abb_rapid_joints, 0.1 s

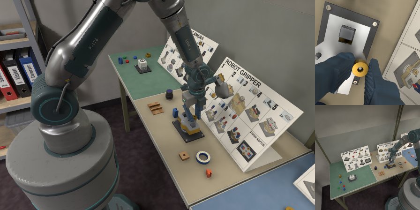R joints 2 37 114 2 21 87, 555 -19 71, 13 0 -99, 99 -1 13, 20. Torso joints 255. Base. Camera 102 -575 706, 33 70 -63, 91 -42 0
MoveAbsJ [2.3,37.2,114.5,1.6,20.6,86.7], vmax, fine, tool0;
g_MoveTo 20.4;
Set_torso [255.0];
Set_base [0.0,0.0,0.0];

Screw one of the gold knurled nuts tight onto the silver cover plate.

MoveAbsJ [0.9,37.4,114.3,-8.8,21.0,122.9], vmax, fine, tool0;
g_MoveTo 0.0;
